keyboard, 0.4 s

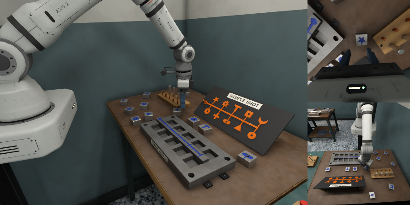R 121 334 752, 0 100 0, 17 0 99, 50. Base. Camera 400, -2 40 92, 100 4 0

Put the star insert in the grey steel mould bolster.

> a22 w14 e1
